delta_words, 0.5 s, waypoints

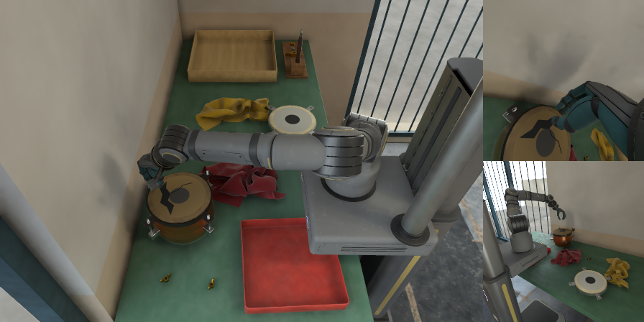R -220 695 585, 2 100 2, -79 1 61, 15, tips 13 26 104, 17 53 105, 3 54 105. Base. Camera 945, 0 73 69, 100 0 0

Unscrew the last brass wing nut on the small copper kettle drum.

R left 34 down 49 away 89 tipaway 4 ccw 53 tipright 1 close 2t500499501i500500501m500500501 B500500500
